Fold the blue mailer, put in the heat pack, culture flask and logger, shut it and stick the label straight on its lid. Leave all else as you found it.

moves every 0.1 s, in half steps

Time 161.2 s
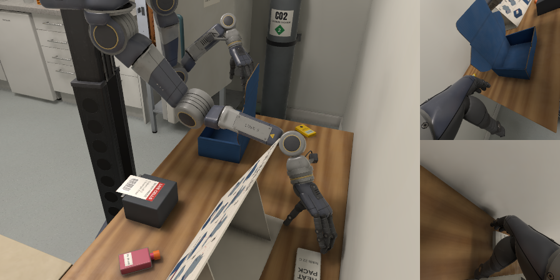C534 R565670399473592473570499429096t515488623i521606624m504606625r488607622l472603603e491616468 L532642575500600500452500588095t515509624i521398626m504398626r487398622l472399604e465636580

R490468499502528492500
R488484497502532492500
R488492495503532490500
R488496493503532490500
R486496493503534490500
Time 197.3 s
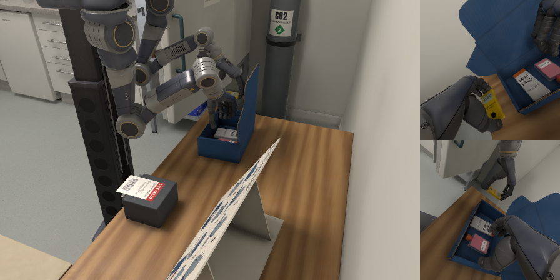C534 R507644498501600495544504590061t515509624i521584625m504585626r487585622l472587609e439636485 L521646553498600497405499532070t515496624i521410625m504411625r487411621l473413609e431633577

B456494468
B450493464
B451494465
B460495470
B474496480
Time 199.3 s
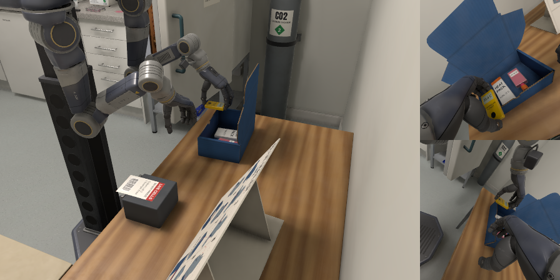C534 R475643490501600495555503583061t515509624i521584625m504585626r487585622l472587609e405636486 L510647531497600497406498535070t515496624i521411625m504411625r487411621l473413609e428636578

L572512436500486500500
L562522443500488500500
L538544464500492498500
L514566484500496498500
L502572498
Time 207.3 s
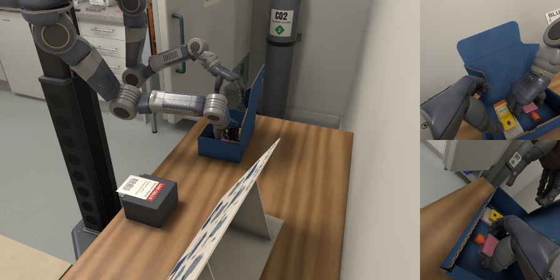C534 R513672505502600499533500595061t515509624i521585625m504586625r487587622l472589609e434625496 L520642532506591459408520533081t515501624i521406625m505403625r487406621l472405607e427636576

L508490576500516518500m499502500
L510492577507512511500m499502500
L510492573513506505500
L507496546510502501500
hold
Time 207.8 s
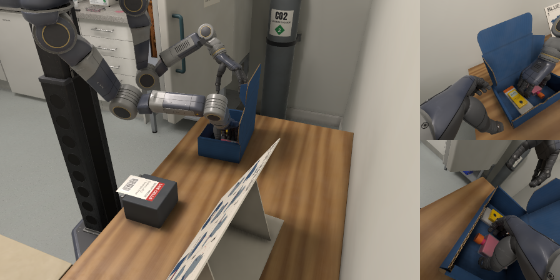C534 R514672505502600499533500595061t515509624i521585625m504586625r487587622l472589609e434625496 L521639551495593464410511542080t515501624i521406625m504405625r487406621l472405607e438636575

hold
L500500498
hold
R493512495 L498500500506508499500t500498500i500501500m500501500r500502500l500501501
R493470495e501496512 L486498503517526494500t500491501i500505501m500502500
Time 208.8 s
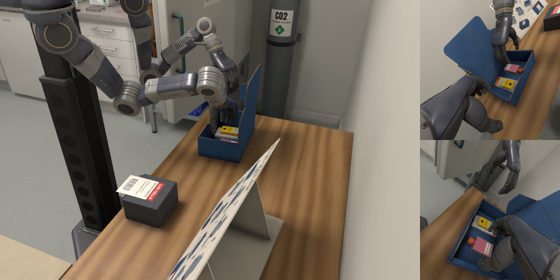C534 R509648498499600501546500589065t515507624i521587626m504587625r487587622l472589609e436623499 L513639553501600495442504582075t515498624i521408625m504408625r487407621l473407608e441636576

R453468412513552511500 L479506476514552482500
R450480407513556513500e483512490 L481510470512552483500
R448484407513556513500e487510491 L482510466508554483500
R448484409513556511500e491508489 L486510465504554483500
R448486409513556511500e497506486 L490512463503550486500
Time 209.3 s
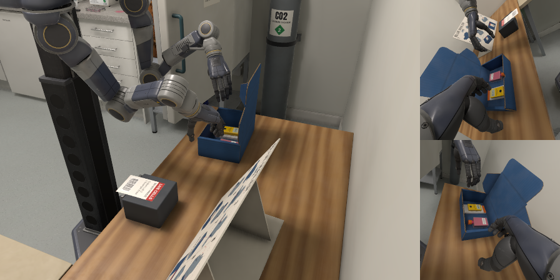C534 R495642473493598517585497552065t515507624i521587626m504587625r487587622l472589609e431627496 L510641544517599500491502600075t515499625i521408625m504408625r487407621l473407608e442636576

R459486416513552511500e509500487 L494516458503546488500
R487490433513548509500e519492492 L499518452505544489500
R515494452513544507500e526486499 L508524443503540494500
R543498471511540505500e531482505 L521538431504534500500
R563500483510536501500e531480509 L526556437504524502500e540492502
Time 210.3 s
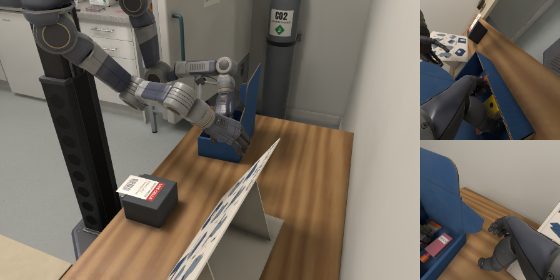C534 R517641461507591540598500482065t515507624i521587626m504587625r487587622l472589609e443619499 L516671524521598496532498595075t515499625i521408625m504408625r487407621l473407608e448635576

R524506556 L498544502
R508504533 L496530502
hold
hold
Li502499501
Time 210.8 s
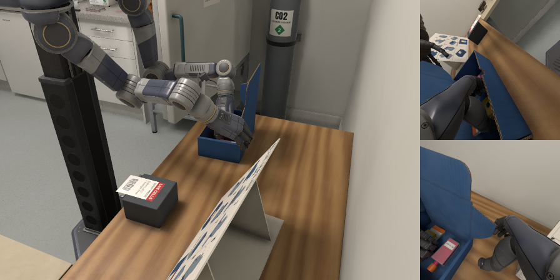C534 R519641468508591540598500481065t515507624i521587626m504587625r487587622l472589609e440619503 L516672524520598492532501595076t515499624i520409625m504408625r487407621l473407608e448635576

Li503499501
hold
R504500496 Li503498501
R504500496
Lt500499500i503498501
hold
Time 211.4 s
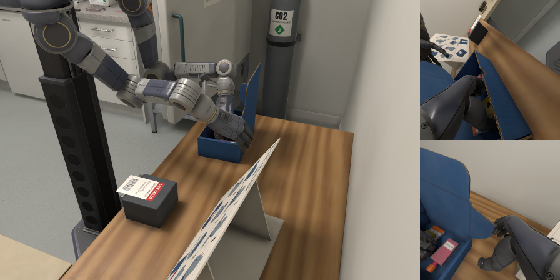C534 R519641467508591540598500481065t515507624i521587626m504587625r487587622l472589609e440619502 L516672524520598492532501595075t515499624i520409626m504408625r487407621l473407608e448635576

hold
R471502509502500500500 Lt500499500
R440504520 Li503497500
R433504531504500500500e434528519 Lt500498500
R442504542504500500500e432524519
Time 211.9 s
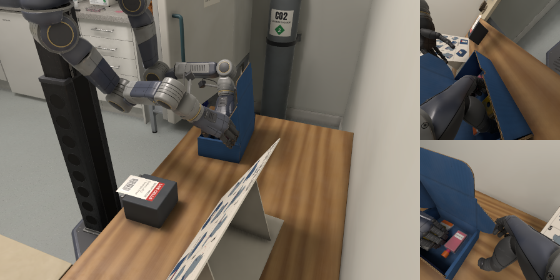C534 R508642473509591541598500480067t515507624i520590626m504587625r487587622l472589609e430624505 L516672524520598492532501595075t516499624i521408626m504408625r487407621l473407608e448635576

R464502556506502495500e428520520
R487498566505504489500e428514520 Lt499498500
R510494571500506484500i501496499e430508521
R528494571494510481500e434502523
R539496568486514479500i502498499e443492532 Li503497500
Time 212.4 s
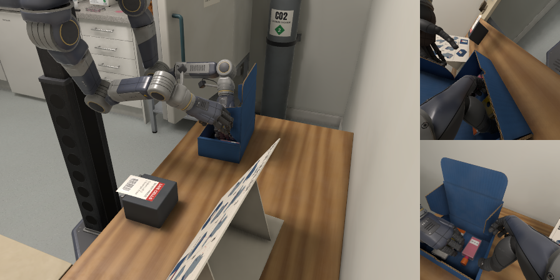C534 R508641490524589538595486473064t515507624i520585625m504588625r487587622l472589609e410627511 L516672524520598492532502595075t515499624i521408625m504408625r487407621l473407608e448635576

R543500564480516482500i502500500e458480541
R548506553480516486500
R552510539481514488500i502502501
R553512523481508490500i501502501
R549514509483504492500i500502500
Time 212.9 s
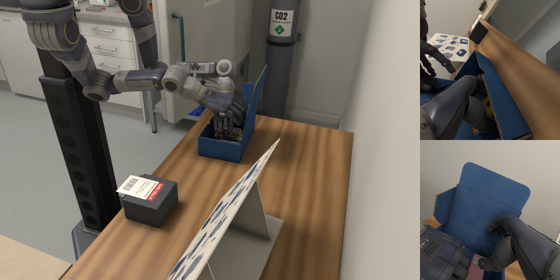C534 R521643501538591518589469467065t515507624i522586626m503586625r487587622l472589609e405621521 L516672525521598492532501595075t515498624i521408625m504408625r487407621l473407608e448635576

R532510499489502495500i499501500
Rm501501501
R504502498i499500500
Rm501502501
Lt499499501
Rm501503500
hold
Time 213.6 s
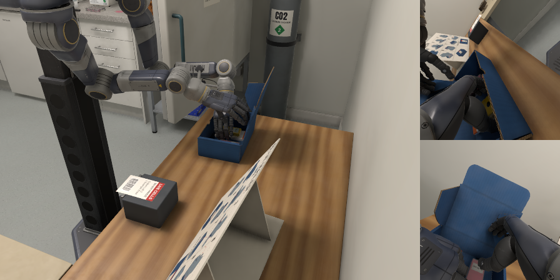C534 R524644501540590515588466467065t515507624i521587625m504586626r487587622l472589609e407621521 L516672524521598492531501595075t515498625i521408625m504408625r487407621l473407608e448635576

hold
R469496495509496507500 Lt498500500
R436488489517494512500m501503499 Lt499499500i501501500m500501500
R431486473520490516500 Lt500494500i500504500m500502500
R441488458518486516500e501520472 Lt500489500i500507501m500503500
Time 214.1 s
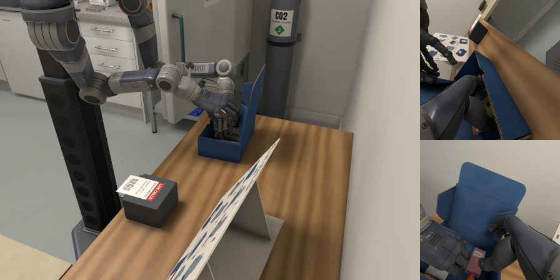C534 R513641499533591525592476468066t515507624i521587625m505588625r487587622l472589609e403624517 L516672524521598492532501595075t514498625i520408625m504409625r487407621l473407608e448635576

R452490445516484514500m499499500 Li501506501
R459492436512484515500 Lt501492500i501504501m500501500
R461492432501488514500 Lt502496500i501503501m500499500
R461492436493494513500 Lt502499500i501502501
R476496462 Lt502500500i501501501
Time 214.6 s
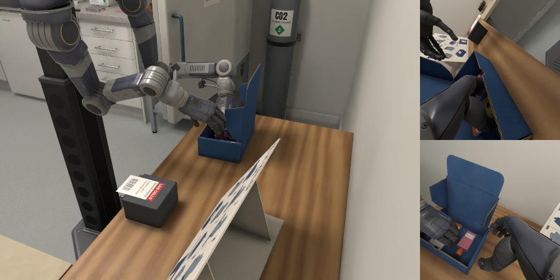C534 R500639483518593532597489477065t515507624i521587625m504588625r487587622l472589609e409629508 L516672524521598492532501595069t514494624i520409625m504410625r487407621l473407608e448635576

R493500487 Lt502501500m500499500
Lt502502500m500499500
Li501500500
Li501499500m500499500
hold
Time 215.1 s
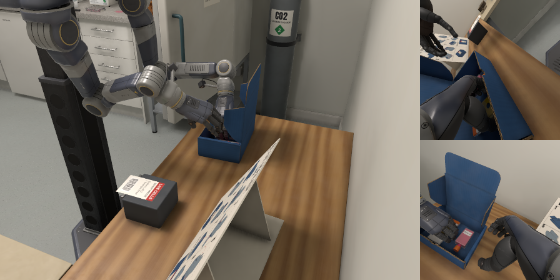C534 R499638481517593532597490478065t515507624i521587625m504588625r487587622l472589609e409629508 L516672524521598492532501595070t514495624i520409625m504409625r487407621l473407608e448635576

R504504500498500500500 Lt501503500
hold
R504502498
hold
hold
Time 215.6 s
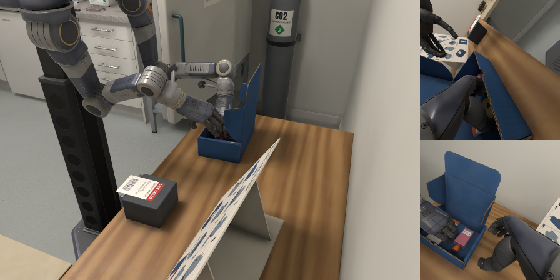C534 R499639481517594531597490478065t515507624i521587625m504588625r487587622l472589609e409629507 L516672524521598492532501595071t513495624i519409624m504408625r487407621l473407608e448635576

hold
R514460503496502502500t500508500i500491500m500492500r500492500l500492500e544482521
R528418503490504505500t500512500i500488500m500488500r500488500l500489500e587460539
R534404500487506507500t500512500i500488500m500488500r500488500l500489500e599446538
R536406502487506507500t500510500i500490500m500488500r500489500l500490500e592442533
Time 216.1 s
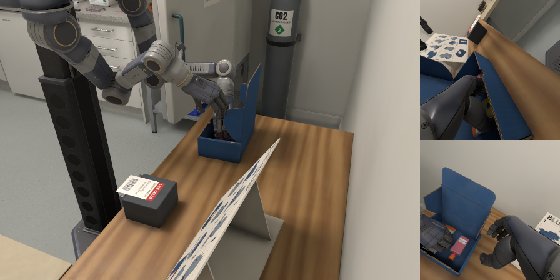C534 R505622481514596524597492475042t515518624i521575625m504576625r487575622l472578609e424622514 L516672524521598492532501595071t513495624i519409624m504408625r487407621l473407608e448635576

R539408506486504505500t500504500i500495500m500495500r500494500l500496500e585438527
R545412509485504508500t500502500i500496500m500495500r500496500l500496500e577434522
R559424522485506510500t500503500m500498500
R570440535485506510500t500507499i500496500
R579454544485506510500t500503500i500499500
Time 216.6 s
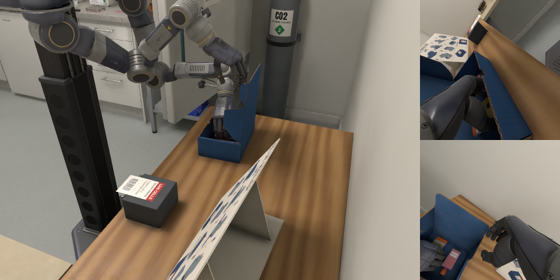C534 R520601487506599509596496471029t515525624i521568625m504569625r487570622l472572610e444604520 L516672524521598492532501595071t513495624i519409624m504408625r487407621l473407608e448635576

R581466548487506509500t500508498i500496499m500498499
R577484546489506509500t500499500i500501500m500500501
R565504541491504507500m500501500
R539534524494502503500t500496501
R511556507e482526500
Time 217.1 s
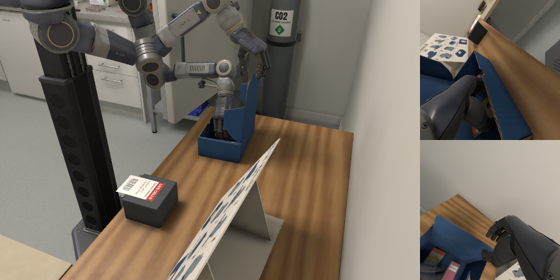C534 R535602497500600500595500467029t515525624i521569625m504570625r487570622l472572610e451595520 L516672524521598492532501595071t513495624i519409624m504408625r487407621l473407608e448635576

R498544500
hold
hold
hold
Rt500504500i500496500m500496500r500495500l500496500
Rt500505500i500495500r500494500l500495500
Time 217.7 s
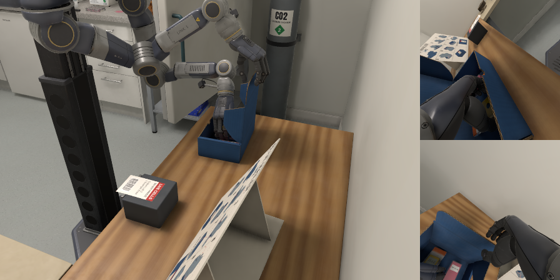C534 R535605497500600500595500468027t515526624i521567625m504568625r487568622l472570610e449598520 L516672524521598492532501595071t513495624i519409624m504408625r487407621l473407608e448635576

Rt500505500i500495500m500496500r500494500l500495500
Rt500504500i500495500m500496500r500494500l500494500
Rt500504500i500495500m500496500r500494500l500494500
Rt500504500i500495500m500496500r500494500l500494500
Rt500504500i500495500m500496500r500494499l500494500
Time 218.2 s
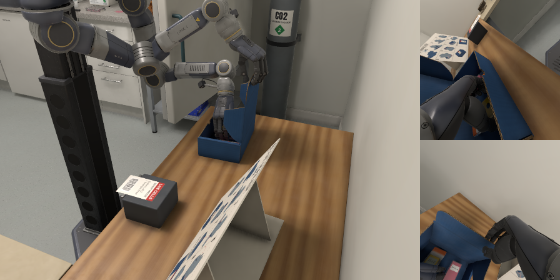C534 R535605497500600500595500468013t515533624i521559625m504562625r487558622l472561610e449598520 L516672524521598492532501595071t513495624i519409624m504408625r487407621l473407608e448635576

Rt500504500i500495500m500496500r500494499l500494500
Rt500504500i500495500m500496500r500494500l500494500
Rt500504500i500494500m500495500r500495500l500494499
Rt500505500i500495500m500495500
Rt499500500m500495500r500499500
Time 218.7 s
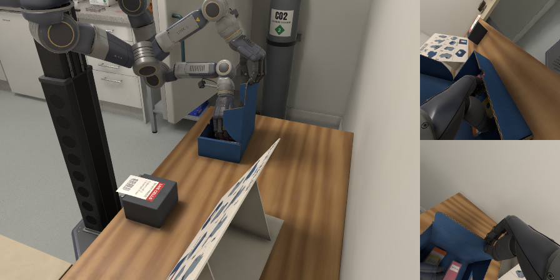C534 R535605497500600500595500468002t515537625i521552626m504555625r487552622l472553609e449598520 L516672524521598492532501595071t513495624i519409624m504408625r487407621l473407608e448635576

Rm500495500
R502502498t500506499i500496499m500500499r500498499l500496500
Rt501516495i499492497m500499499r501497499
Rt503524491i499489495m500498498
Rt503524490i499487494m500496498r501496498
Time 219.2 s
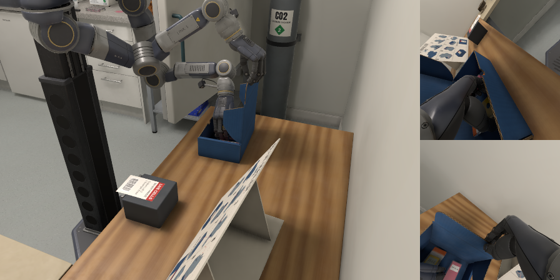C534 R535605497500600500595500468000t515539624i521552626m504553624r488552622l472549609e449598520 L516672524521598492532501595071t513495624i519409624m504408625r487407621l473407608e448635576

Ri499486494m500495498
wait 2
R500502500500500498500t502523490m501496498
R492504503495502486500
R483504506491502475500
R479506506489500469500
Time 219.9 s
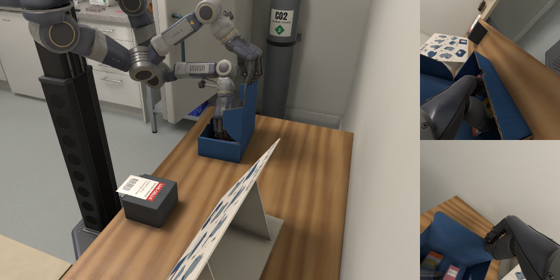C534 R533605497510599496594489467000t515539624i522551626m505552624r487552622l472549609e443604520 L516672524521598492532501595071t513495624i519409624m504408625r487407621l473407608e448635576

R479508506488500467500
R479510506488500467500
R481512506488500467500l502499500
R483516506490502467500
R486518503491502469500
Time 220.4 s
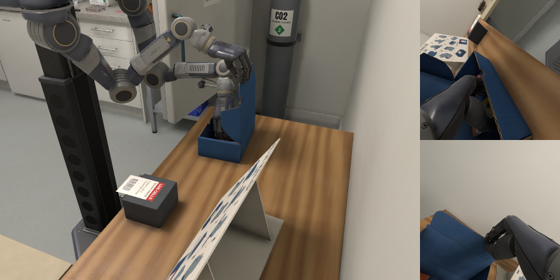C534 R528606499542590486585456471000t516540624i522552626m505553625r487553622l472551610e425621514 L516672524521598492532501595071t513495624i519409624m504408625r487407621l473407608e448635576

R488522503489500469500t502522491i497485493r501494497l503497499
R492526503489500469500
R494532501491502469500e440538444
R494538499491502469500t503521492i500484494m500494497l505496498e443534440
R494544499491502469500t503522491i501485494m500495498r501495498l502497499e449530433
